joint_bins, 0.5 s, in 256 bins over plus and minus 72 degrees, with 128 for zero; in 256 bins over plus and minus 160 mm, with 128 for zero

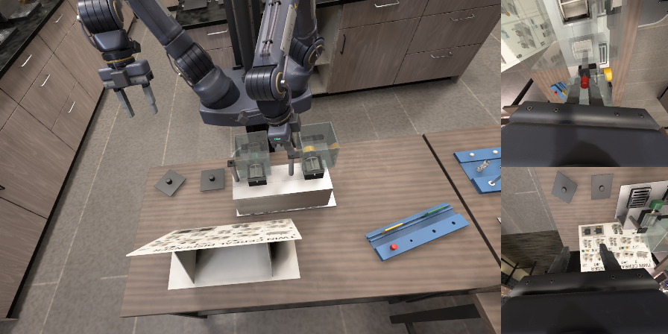R joints -27 -13 -20 107 -28 69 10, 378 -298 402, 34 0 -94, 0 100 0, 56. L joints -52 39 -35 91 -14 66 103, 470 94 275, 7 25 -97, -97 26 0, 14. Torso joints 572. Base. Camera 896 22 832, -56 -7 -83, 6 99 -13

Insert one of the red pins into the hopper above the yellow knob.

128 128 128 128 128 128 128 130 129 131 128 131 129 122 129 0 128 128 128 128
